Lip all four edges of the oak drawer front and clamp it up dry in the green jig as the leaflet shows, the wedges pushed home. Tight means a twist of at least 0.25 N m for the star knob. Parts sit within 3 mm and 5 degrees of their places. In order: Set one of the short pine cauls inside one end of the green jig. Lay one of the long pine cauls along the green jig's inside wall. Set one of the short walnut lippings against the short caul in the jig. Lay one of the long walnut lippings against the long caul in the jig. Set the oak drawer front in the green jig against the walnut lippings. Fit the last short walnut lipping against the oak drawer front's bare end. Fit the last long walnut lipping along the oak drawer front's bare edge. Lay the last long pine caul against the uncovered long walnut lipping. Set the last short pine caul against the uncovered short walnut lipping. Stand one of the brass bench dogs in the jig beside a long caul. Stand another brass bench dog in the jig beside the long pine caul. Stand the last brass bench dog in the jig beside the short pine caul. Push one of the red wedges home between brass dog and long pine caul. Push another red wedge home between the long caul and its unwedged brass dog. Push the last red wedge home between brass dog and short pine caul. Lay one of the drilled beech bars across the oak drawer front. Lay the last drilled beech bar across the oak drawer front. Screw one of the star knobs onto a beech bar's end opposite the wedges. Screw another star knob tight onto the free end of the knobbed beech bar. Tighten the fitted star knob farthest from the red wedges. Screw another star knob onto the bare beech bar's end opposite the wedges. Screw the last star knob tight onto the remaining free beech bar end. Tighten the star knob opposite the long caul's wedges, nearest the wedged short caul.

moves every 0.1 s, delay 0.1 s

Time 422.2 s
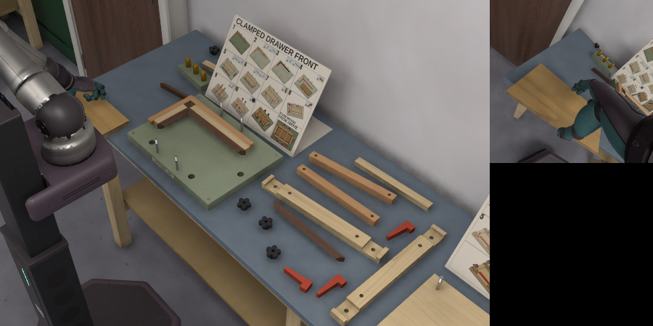C545 R367847664500600500569500572090t515502624i523607622m504608624r490540566l479539559e327721599

Ri500505498m500505499
Ri500505498m500505499
Ri500505498m500505499
Ri500505498m500505498
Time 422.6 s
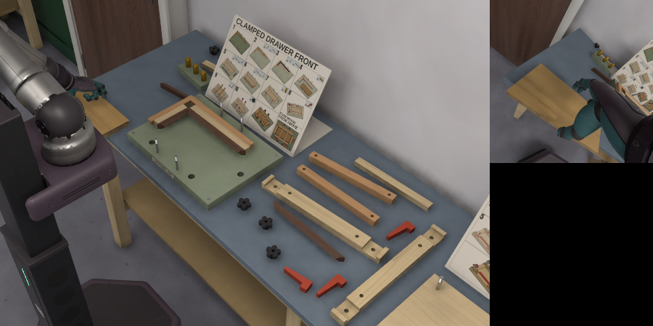C545 R367847664500600500569500572096t515503624i524613619m504614622r490540566l479539559e327721599

Ri501505498m500505498
R501499500i501505498m500505498
Ri501505498
Ri500505497m500503499
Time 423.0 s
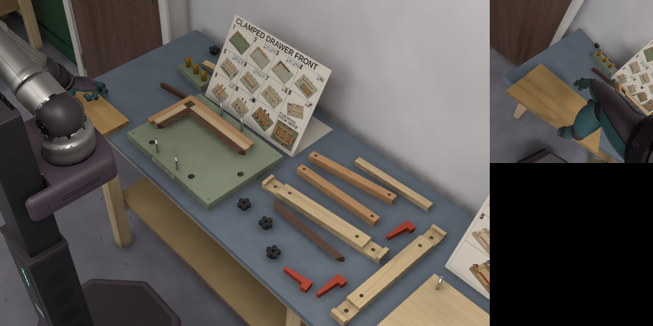C545 R367847664500600500569500572096t515503624i525620617m504621620r490540566l479539559e327721600

R501500499i500504497
Ri500504498
Ri500504497m500501500
R501503499i501511491m500505499
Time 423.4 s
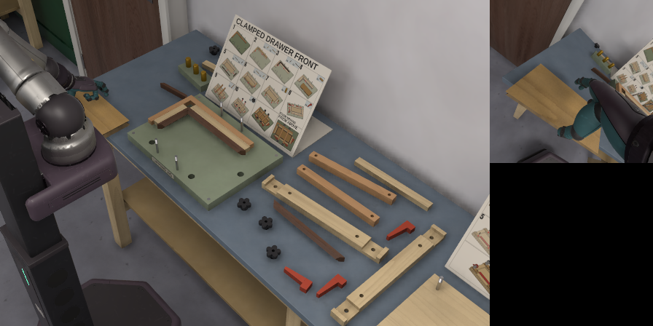C545 R367847664500600500569500572096t515503624i525626613m504623619r490540566l479539559e327721600

R501510500501501500500i501506494
R501517500m500505499
R501521499i501506494m500505499
R502519500m500505499
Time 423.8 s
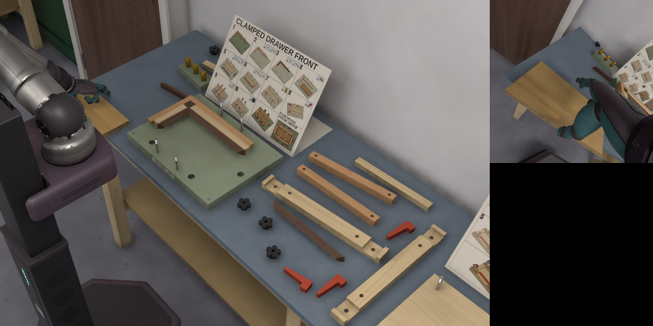C545 R367851665500600500570500572096t515503624i526631610m504629618r490540566l479539559e325725600

R504514502i500506494m500505499
R505509503i500506494
Ri501506494
Ri501506494
